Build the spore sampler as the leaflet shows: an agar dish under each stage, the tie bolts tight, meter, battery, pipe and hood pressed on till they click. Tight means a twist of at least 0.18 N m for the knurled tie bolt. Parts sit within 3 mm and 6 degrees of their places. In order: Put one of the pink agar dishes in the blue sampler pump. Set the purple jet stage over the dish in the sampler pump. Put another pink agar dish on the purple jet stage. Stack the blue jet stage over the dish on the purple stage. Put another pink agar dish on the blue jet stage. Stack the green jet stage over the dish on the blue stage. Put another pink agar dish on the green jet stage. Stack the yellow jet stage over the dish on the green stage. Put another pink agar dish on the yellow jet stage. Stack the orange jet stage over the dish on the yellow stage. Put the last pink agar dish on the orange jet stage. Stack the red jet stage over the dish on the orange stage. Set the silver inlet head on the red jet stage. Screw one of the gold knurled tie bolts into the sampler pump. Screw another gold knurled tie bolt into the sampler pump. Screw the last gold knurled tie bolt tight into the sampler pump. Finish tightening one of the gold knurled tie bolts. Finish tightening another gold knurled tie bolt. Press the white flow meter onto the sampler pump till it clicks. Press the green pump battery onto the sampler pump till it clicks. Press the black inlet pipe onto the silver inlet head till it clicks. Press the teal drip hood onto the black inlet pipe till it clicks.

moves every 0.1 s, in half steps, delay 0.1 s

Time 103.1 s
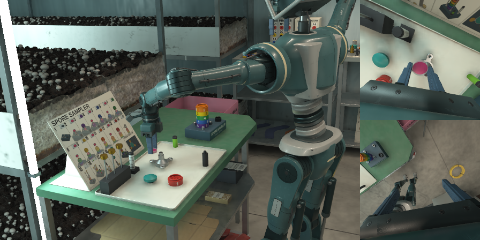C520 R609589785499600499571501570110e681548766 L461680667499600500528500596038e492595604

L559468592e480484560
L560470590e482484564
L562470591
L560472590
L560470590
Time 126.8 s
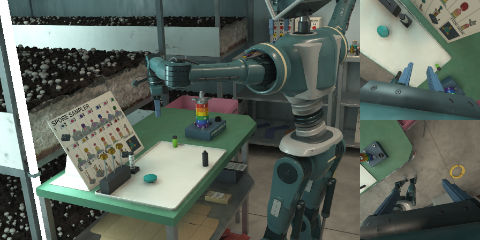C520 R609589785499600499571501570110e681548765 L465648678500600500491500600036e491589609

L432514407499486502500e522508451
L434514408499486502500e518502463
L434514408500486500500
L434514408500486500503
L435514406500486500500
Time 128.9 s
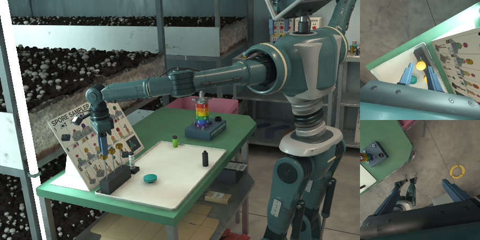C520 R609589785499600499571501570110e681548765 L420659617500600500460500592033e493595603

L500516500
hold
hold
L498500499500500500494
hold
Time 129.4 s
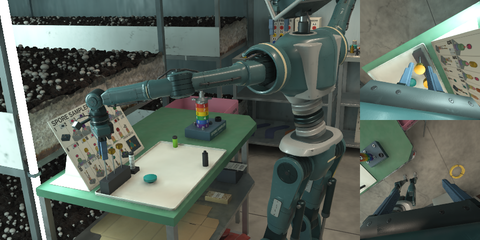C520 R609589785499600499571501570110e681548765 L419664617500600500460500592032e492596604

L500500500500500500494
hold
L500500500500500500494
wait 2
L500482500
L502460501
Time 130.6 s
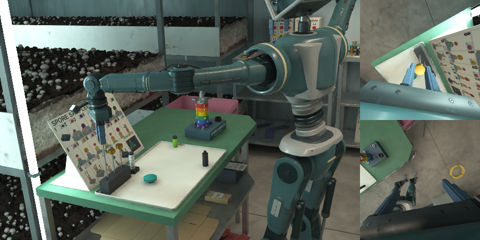C520 R609589785499600499571501570110e681548765 L419647617500600500460500592025e493591602

L512402497500568500500
L515406494500584500500
L516410492500582500500
L515430494498564499500
L510452497498544499500
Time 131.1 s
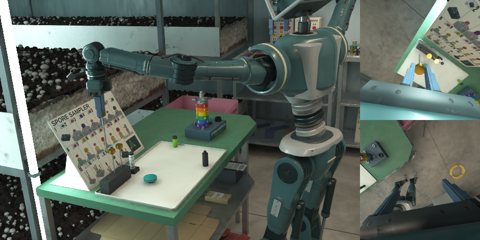C520 R609589785499600499571501570110e681548765 L422620616500600500514500599025e495583601

L504476498500524500500
L500492500
hold
hold
hold
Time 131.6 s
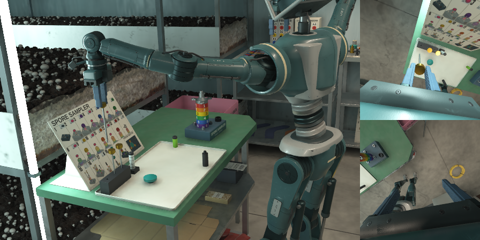C520 R609589785499600499571501570110e681548765 L424614615500600500535500594025e495581602

L502500521
L502500547
L501498578502500501500
L501498598503498502500
L503498612503498502500
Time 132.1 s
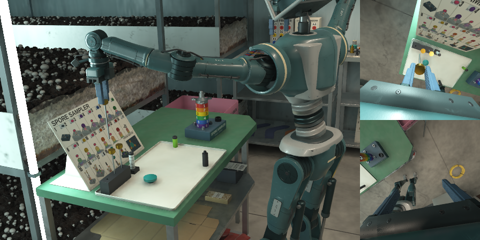C520 R609589785499600499571501570110e681548765 L424614627499600501534500594025e494581604

L508498613503498502500
L513498612e490486540
L518498613502498501500
L523498612
L529498612500498500500
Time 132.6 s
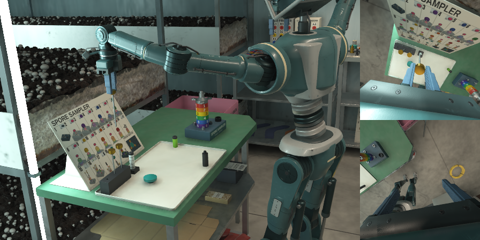C520 R609589785499600500571501570110e681548765 L427614657498600502533499595025e490578615

L535498611
L539498609500498500500
L544498605
L548496603502498501500
L555498601
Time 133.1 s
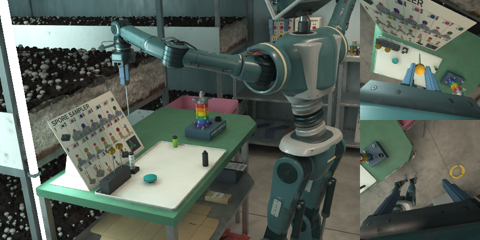C520 R609589785499600499571501570110e681548765 L438614686497600502531499595025e489576629

L560498600500498500500e505486554
L564498595e506484555
L568496593500498500500
L571498588
L575500586501498498500
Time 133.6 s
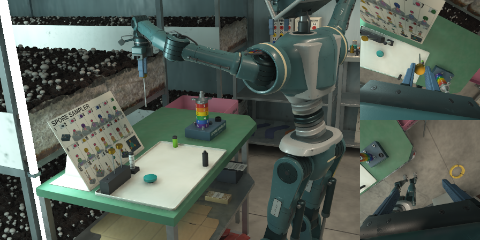C520 R609589785499600499571501570110e681548765 L454613711497600501529499596025e490573643

L578498583
L583498579500498500500
L588498576
L589500574
L592500571501498498500
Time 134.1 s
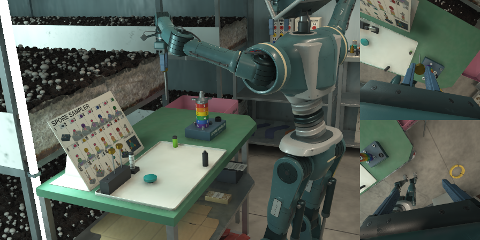C520 R609589785499600499571501570110e681548765 L476613732497600501528499596025e494572658

L594498565
L592498561500498500500e532486551
L585498556
L568498543
L547498530
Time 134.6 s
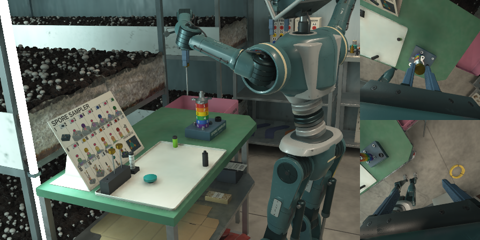C520 R609589785499600499571501570110e681548765 L500613749497600501527500596025e501569672

L524500515
hold
hold
hold
hold
L496512499
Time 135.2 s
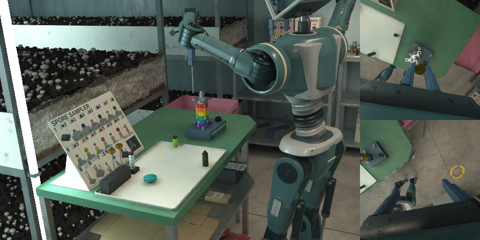C520 R609589785499600499571501570110e681548765 L504613752497600501527499596025e504569676

L494524498502498501500
L497526498
L501518498499500502500
L503512500
L503510500
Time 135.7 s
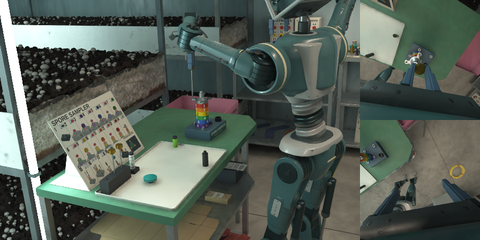C520 R609589785499600499571501570110e681548765 L504618751496600501526499597025e502571675

L502512501
L500512500
L500512500
L500512500
hold
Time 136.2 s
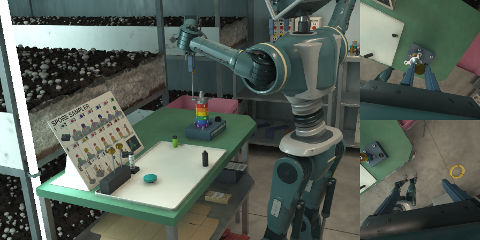C520 R609589785499600499571501570110e681548765 L504621751496600501526500597025e502572675

hold
hold
L498516499
L497534500
L497546500
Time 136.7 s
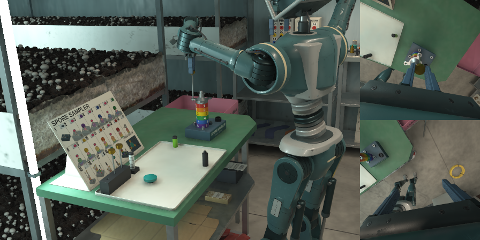C520 R609589785499600499571501570110e681548765 L504624751496600501526500597025e502573675

L498548499
L500550500
L500550500
L500550500
L500550500
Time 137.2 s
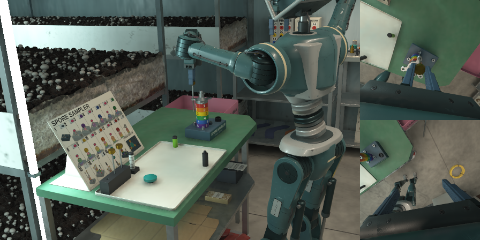C520 R609589785499600499571501570110e681548765 L504637751496600501526500597025e500579675

L500546500
L500540500
L500522500
L500508500
hold
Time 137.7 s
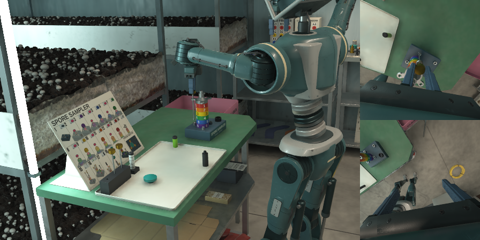C520 R609589785499600499571501570110e681548765 L504647751497600502526499597025e499584675

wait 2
L503506500
L504514501
L503516500500502500500
L500512500501504498500
L500508500501508498500
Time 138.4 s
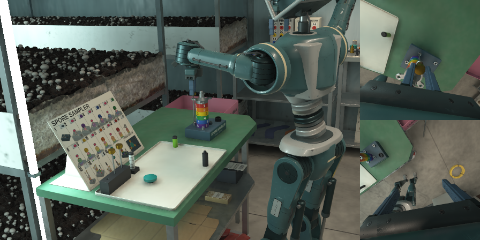C520 R609589785499600499571501570110e681548765 L504649751497600501527499596025e499585676

L500506500500514500500
L499508502500520500500
L499508502500524500500
L498508499498520499500
L497506498500514500500
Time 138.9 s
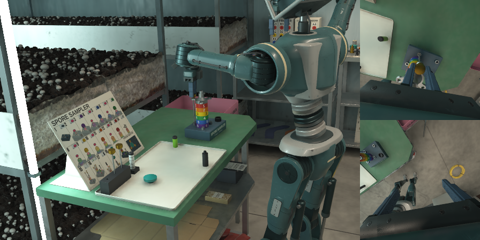C520 R609589785499600499571501570110e681548765 L504651752498600502540499592025e499587676

hold
hold
L501504498497500498508
L501502498495508496500
L503502500494546498500
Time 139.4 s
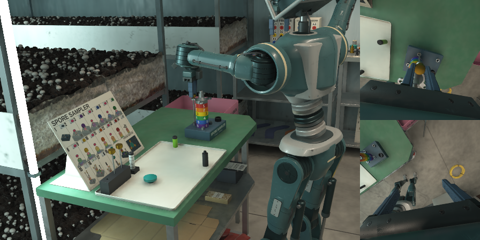C520 R609589785499600499571501570110e681548765 L504651752498600502546499589025e499587676

L501502498496588499500
L501502498497610500500
L501502498499614502500
L501502498500612500500
L501502498500614500500
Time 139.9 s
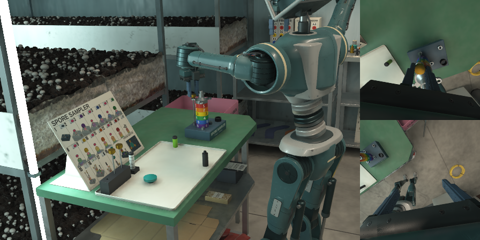C520 R609589785499600499571501570110e681548765 L505652752500600500594500535025e499589677

L500502497499614502500e500498503
L500502497499614502500
L500502497499614502500
L498502499499614502500
L498502499499614502500
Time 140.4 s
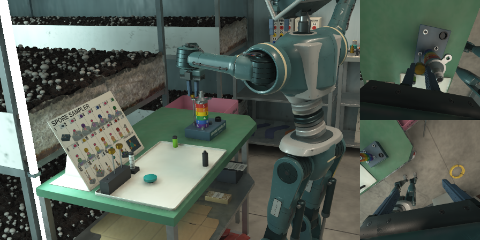C520 R609589785499600499571501570110e681548765 L505652752500600500584500446025e499589676

L498502499499616502500
L498502499499614502500
L498502499499614502500
L497502500499614502500
L497502500497614500500
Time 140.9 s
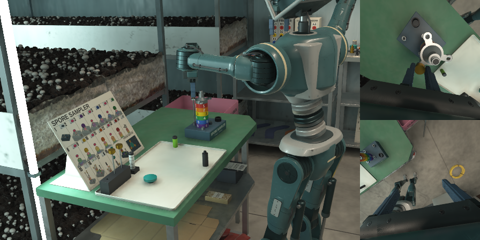C520 R609589785499600499571501570110e681548765 L505652752500600500486500401025e499591676

L497502500497614500500
L497502500500614500500
L499502502500614500500
L499502502499606502510
L499502502500570500506
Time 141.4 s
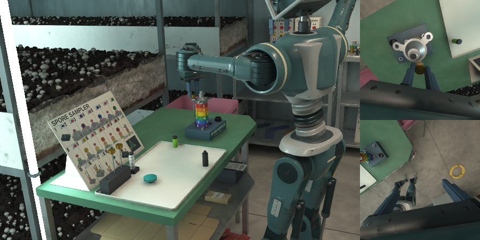C520 R609589785499600499571501570110e681548765 L505652751500600500408500461025e499592676

hold
hold
L502498501502492501500
L502498501500454500500
L500500500500412500500e502488501
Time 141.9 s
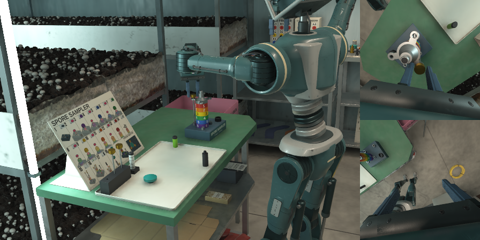C520 R609589785499600499571501570110e681548765 L505652752500600500401500489031e499593676

L500500500500390500500
L500500500500386500500
L500500500500386500500
L500500500500386500500
L500500500500384500500
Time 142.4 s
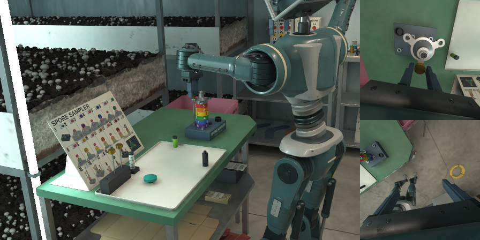C520 R609589785499600499571501570110e681548765 L505652752500600500448500414031e499591677

L500500500501384498500
L500500500502386501500
L500500500502386501500
L500500500500386500500
L500500500501386498500
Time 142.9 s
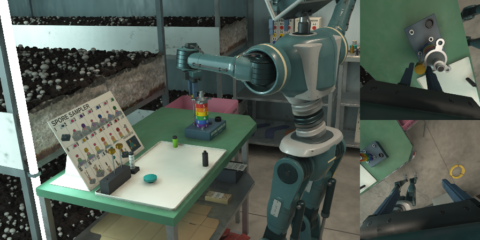C520 R609589785499600499571501570110e681548765 L505652752499600500539500408031e499590677

L500500500500386500500
L500500500500386500500
L500500500500386500500
L500500500500386500500
L500500500500384500500e502490501
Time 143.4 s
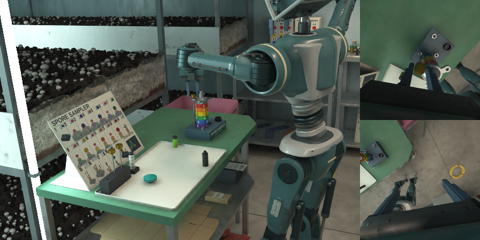C520 R609589785499600499571501570110e681548765 L505652752500600500600500497031e499590677

L500500500502386501500
L500500500502386501500
L500500500501386498500
L500498500501386498500
L500500500500394500500
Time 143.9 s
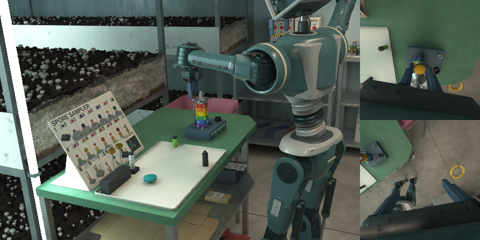C520 R609589785499600499571501570110e681548765 L505652752500600500553500585031e499588677

L500500500500432500500
L500500500500474500500
hold
hold
L500500500500500500497
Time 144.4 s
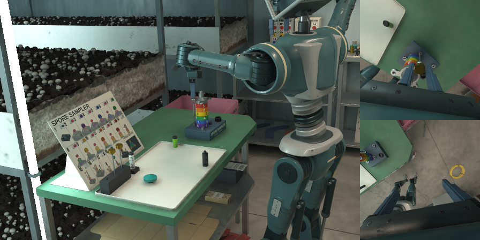C520 R609589785499600499571501570110e681548765 L505652752500600500504500600031e499587677

hold
L500500500500500500497
hold
L500500500500500500497
hold
L500500500500508500500
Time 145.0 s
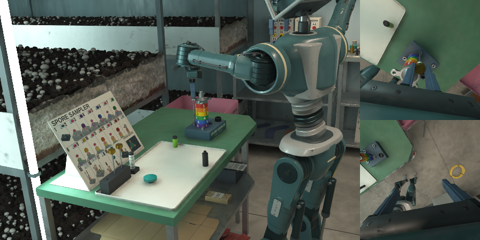C520 R609589785499600499571501570110e681548765 L505652752500600500504500600025e499587677

L500500500500546500500
L500500500500588500500
L500500500500610500500
L500500500500614500500e500500503
L500500500499614502500
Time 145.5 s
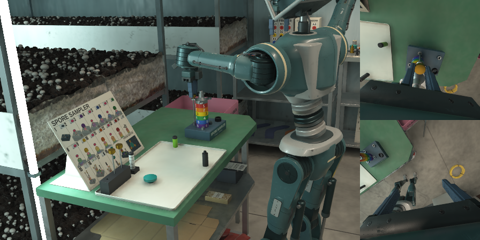C520 R609589785499600499571501570110e681548765 L505652752500600500563500578025e499588677

L500500500499614502500
L500500500500614500500
L500500500500614500500
L500500500500614500500
L500500500500614500500
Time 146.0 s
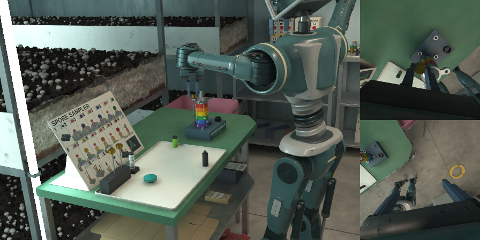C520 R609589785499600499571501570110e681548765 L505652752500600500599500486025e499589676

L500500500499614502500
L500500500499614502500
L500500500500614500500
L500500500500614500500
L500500500500614500500
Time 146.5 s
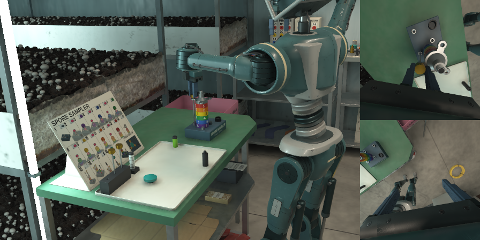C520 R609589785499600499571501570110e681548765 L505652752500600500538500408025e499591676

L500500500499614502500
L500500500499614502500
L500500500500614500500
L500500500498614499500
L500500500497614500500e503494502
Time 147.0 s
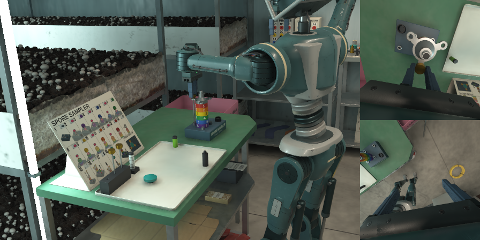C520 R609589785499600499571501570110e681548765 L505652752500600500440500420025e499592676

L500500500499614502500
L500500500500608500506
L500500500500568500500
L500500500500526500500
hold
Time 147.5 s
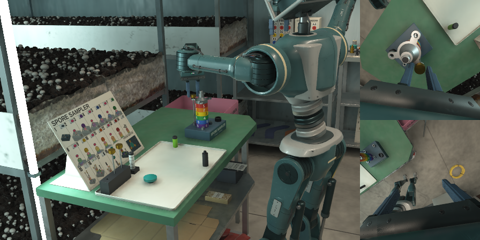C520 R609589785499600499571501570110e680549765 L505652752500600500401500489031e499592676

L500500500500492500500
L500500500500454500500
L500500500500412500500
L500498500500390500500
L500498500500386500500
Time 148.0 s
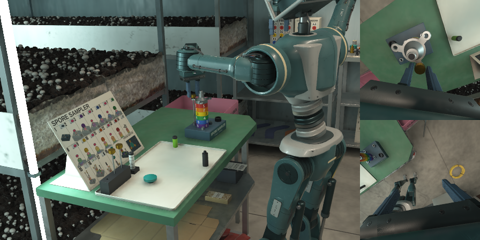C520 R609589785499600499571501570110e680549765 L505652752500600500414500449031e499592676

L500500500500386500500
L500502500500386500500
L500500500500386500500
L500500500501386498500
L500500500503386500500
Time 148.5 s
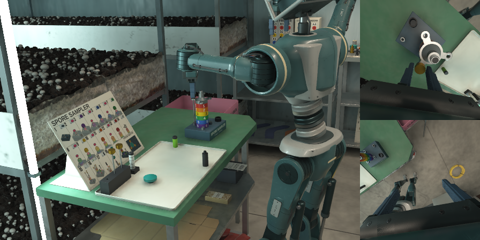C520 R609589785499600499571501570110e680549765 L505652752500600500500500400031e499591677

L500500500500386500500e502488501
L500500500500386500500
L500500500500386500500
L500500500500386500500
L500498500500384500500
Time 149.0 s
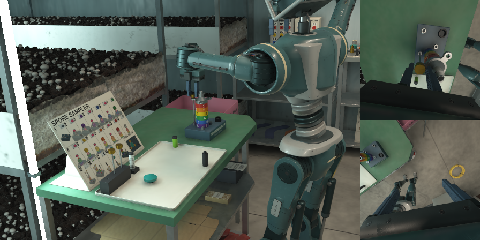C520 R609589785499600499571501570110e681548765 L505652752500600500586500449031e499590677

L500500500500386500500
L500500500502386501500
L500500500502386501500
L500500500501386498500
L500500500501386498500
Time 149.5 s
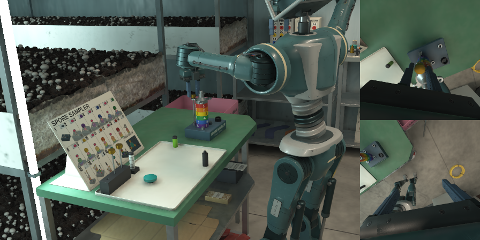C520 R609589785499600499571501570110e681548765 L505652752500600500588500548031e499588677

L500500500500386500500
L500500500500386500500
L500500500500394500500
L500500500500432500500
hold
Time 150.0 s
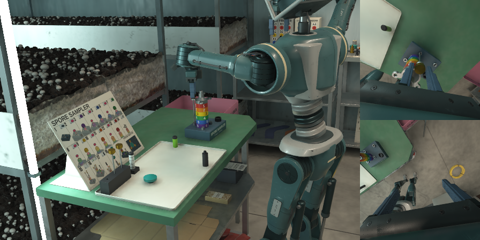C520 R609589785499600499571501570110e681548765 L505652752500600500509500600031e499588677

L500500500500496500500
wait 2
L500500500500502500497
Le502492501
L500500500500500500500
L500500500500500500497
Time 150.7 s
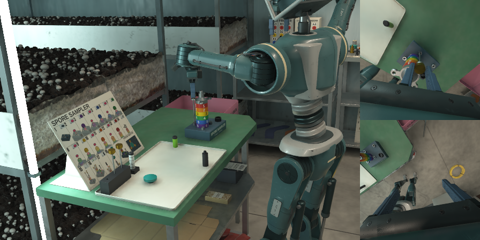C520 R609589785499600499571501570110e681548765 L505652752500600500504500600028e500587677

hold
L500500500500500500497
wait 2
L500500500500506500500
L500500500500546500500
L500500500500588500500
